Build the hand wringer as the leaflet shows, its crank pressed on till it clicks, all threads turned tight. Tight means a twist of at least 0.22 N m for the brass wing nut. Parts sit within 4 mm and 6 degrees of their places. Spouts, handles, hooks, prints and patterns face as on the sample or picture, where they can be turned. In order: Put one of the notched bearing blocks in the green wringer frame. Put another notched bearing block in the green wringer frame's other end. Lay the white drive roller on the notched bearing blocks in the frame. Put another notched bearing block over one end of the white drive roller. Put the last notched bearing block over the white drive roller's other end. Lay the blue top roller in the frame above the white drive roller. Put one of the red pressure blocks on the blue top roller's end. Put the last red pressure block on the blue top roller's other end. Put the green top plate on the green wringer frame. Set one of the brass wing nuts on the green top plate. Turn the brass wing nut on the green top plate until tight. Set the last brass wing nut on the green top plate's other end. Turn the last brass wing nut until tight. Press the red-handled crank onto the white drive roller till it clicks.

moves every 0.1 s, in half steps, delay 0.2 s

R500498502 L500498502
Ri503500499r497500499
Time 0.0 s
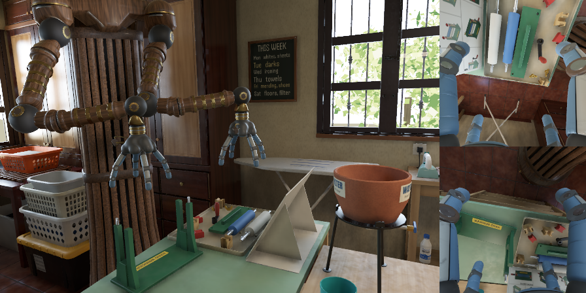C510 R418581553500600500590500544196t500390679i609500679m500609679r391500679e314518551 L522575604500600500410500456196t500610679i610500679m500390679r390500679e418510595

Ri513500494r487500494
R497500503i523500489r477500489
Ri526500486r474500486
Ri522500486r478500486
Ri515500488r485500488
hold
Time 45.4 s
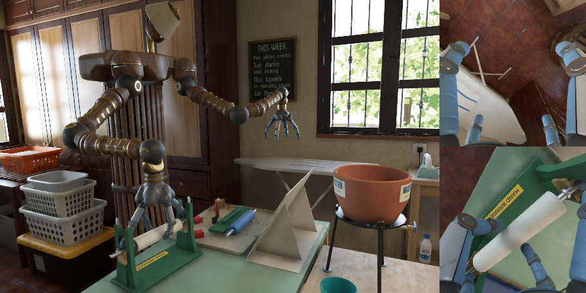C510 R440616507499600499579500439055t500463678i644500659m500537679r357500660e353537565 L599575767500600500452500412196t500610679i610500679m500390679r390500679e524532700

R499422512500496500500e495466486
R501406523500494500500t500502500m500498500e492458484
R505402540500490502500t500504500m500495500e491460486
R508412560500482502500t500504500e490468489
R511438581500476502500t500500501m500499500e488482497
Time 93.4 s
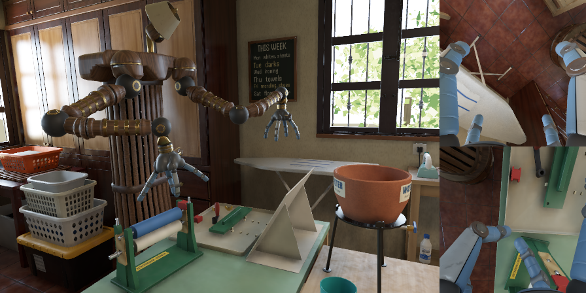C510 R447602573514599507538501407017t500482678i645500658m500518678r354500657e334524568 L598575767500600500452500412196t500610679i610500679m500390679r390500679e524532700

R504504509500498500500t500494500m500506500
R511516521500494498500t500488500m500511500
R524534539500486498500m500511500
R536550556500480500500
R544558564498478500500
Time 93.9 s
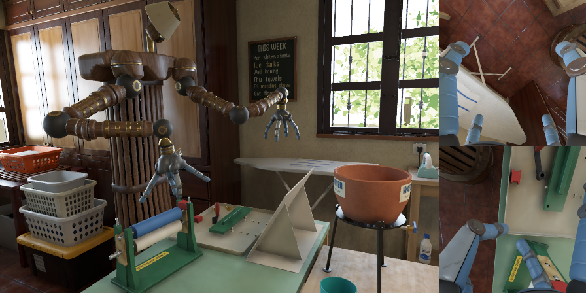C510 R449605576514599507541501409033t500473679i646500657m500526679r354500658e335525568 L598575767500600500452500412196t500610679i610500679m500390679r390500679e524532700

R548562567499478498500e563538493
R546560566500478498500e563538495
R542558566500476498500e563538496
R534550554499480498500e553534500
R527536541499486496500e541524502
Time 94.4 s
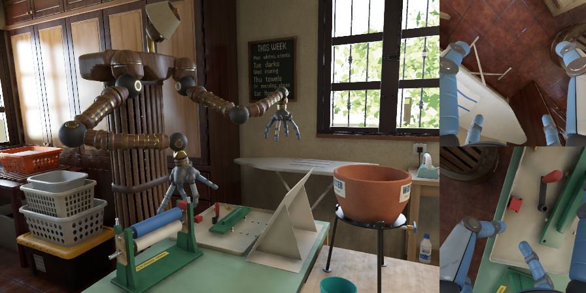C510 R462623595512599511561501421042t500470679i646500658m500531679r354500658e353537566 L599575767500600500452500412196t500610679i610500679m500390679r390500679e524532700

R514520526500492498500e524514502
R505506512
hold
hold
R498498501
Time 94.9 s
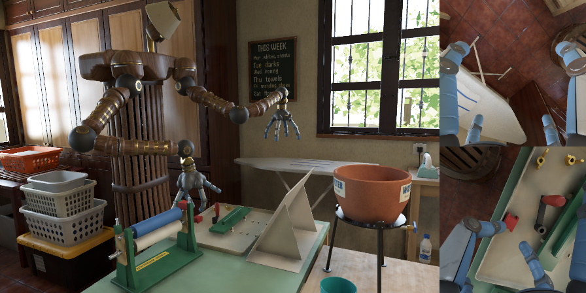C510 R467629600512599511567500426042t500469679i646500658m500531679r354500658e358541566 L599575767500600500452500412196t500610679i610500679m500390679r390500679e524532700

hold
hold
R498498500
hold
R498498501
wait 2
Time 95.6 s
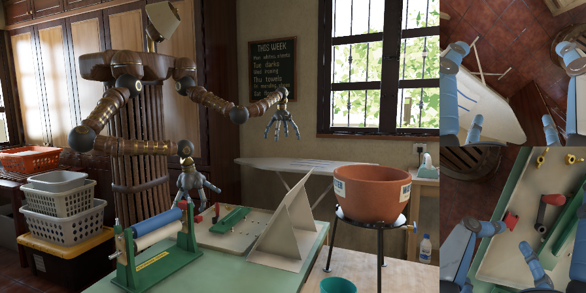C510 R466629600513599511567500426042t500469679i646500658m500531679r354500658e358541566 L599575767500600500452500412196t500610679i610500679m500390679r390500679e524532700

R499500504500508500500
R499502504500516500500
R499504506500524502500
R499504506497532503500
R499506506498536501500
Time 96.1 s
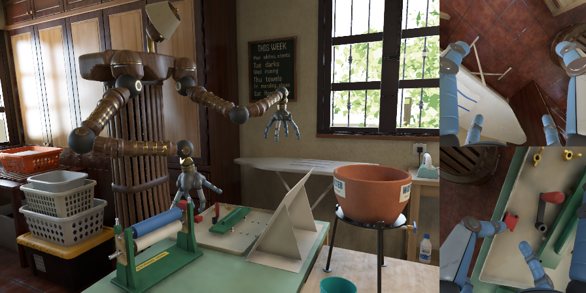C510 R466629600513599510560500420042t500469679i646500658m500531679r354500658e357542567 L599575767500600500452500412196t500610679i610500679m500390679r390500679e524532700

R499506506498536501500
R498506508500536502500e502528517
R500506508500536502500
R501506506498536500500
R499506506498536500500
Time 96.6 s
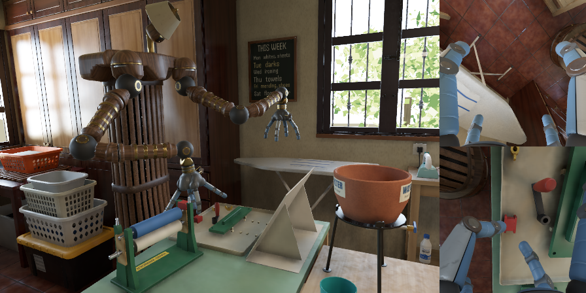C510 R466631601514599505527501404042t500469679i646500658m500531679r354500658e356552574 L599575767500600500452500412196t500610679i610500679m500390679r390500679e524532700

R499508506498536500500
R499508506498536500500
R499508506498536500500
R499508506498534500500
R500510508499534498500e504530528
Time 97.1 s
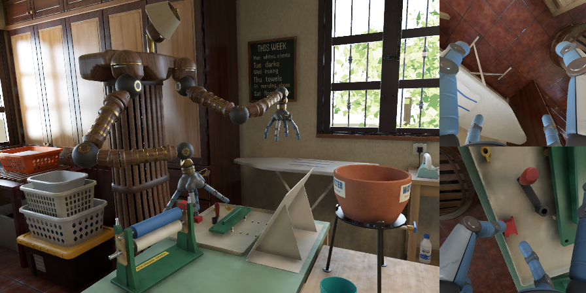C510 R466633602515599499496500400042t500469679i646500658m500531679r354500658e354560581 L599575767500600500452500412196t500610679i610500679m500390679r390500679e524532700

R498512508499536498500e501530529
R499512506499536498500
R499514506499534498500
R499518506499530498500
R499522504499524498500
